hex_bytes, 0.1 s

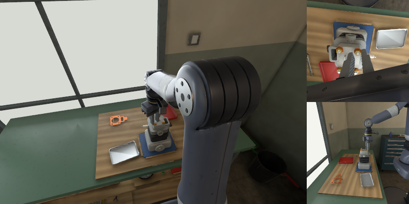R 7 513 460, 0 100 -1, -81 -1 -59, 18. Base. Camera 757, 0 65 76, 100 0 0

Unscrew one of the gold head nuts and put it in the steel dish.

7F48058147FC7FEAECD60800800800
